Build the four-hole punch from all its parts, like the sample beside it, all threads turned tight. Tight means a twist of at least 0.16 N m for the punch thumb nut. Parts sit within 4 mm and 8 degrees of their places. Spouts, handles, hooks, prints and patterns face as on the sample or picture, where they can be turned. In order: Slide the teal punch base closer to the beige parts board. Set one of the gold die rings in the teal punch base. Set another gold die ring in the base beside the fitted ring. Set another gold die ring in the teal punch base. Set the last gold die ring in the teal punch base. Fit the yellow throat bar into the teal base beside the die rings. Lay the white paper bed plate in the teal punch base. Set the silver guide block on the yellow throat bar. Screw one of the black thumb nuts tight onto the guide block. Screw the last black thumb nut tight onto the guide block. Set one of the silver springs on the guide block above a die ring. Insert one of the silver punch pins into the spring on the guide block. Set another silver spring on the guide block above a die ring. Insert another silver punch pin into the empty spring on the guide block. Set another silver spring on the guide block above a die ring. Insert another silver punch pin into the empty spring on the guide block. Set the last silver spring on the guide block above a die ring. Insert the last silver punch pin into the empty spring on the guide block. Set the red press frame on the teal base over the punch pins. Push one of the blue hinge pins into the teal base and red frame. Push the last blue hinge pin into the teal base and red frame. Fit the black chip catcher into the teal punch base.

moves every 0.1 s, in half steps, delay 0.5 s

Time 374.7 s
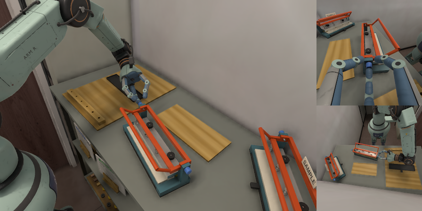C539 R482628415535540415412546486031t500477646i520511646m479512647e435543410

hold
Rm504498500
Rm504498500
hold
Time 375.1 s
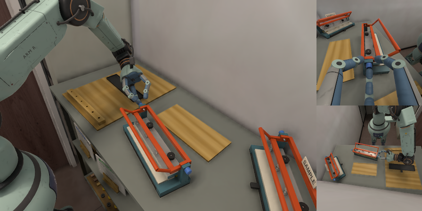C539 R483627414535540416412546486031t500477646i520511646m478513646e435541409

Rm504497499
hold
R500500498m505497498
R498500500
R496498504
R495496511502500502500
R493492513508500503500m498501500
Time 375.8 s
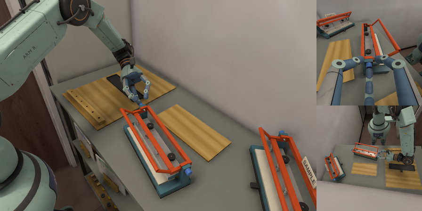C539 R483627413535540415412546486031t500477646i520511646m479512647e435541409

R493490513515500505500m497502501
R497490508523500510500
R498490502529500513500
R500490500533500513500
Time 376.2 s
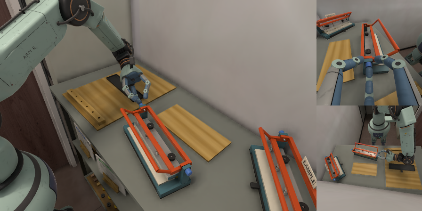C539 R483627414535540415412546486027t500477646i520511646m483510646e435542409

R500492498534500515500
R502490498536500516500
R502490498536500514500
R502490496536500514500
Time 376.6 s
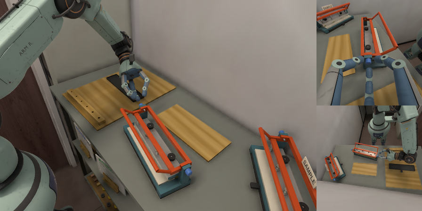C539 R482626417532554422410542492029t500477646i520511646m481511646e434536407

R502492496536500514500
R502492498536500514500
R502492498536500514500
R502492496536500516500
